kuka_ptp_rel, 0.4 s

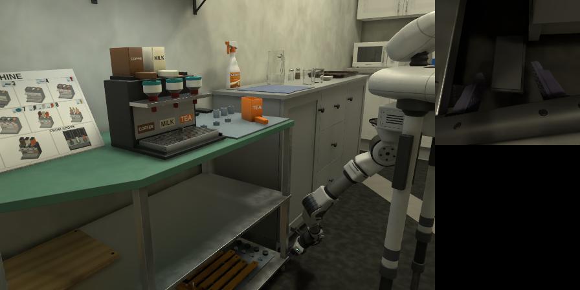R joints -30 44 129 63 1 -60 55, 713 -51 39, 61 29 -74, 42 -91 -1, 70. Torso joints 268. Base. Camera -243 1201 1103, 74 -61 -27, -64 -77 -3

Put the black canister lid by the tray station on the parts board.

PTP_REL {A1 -0.28, A2 0.36, A3 0.38, A4 -0.45, A5 0.26, A6 1.22, A7 0.24}
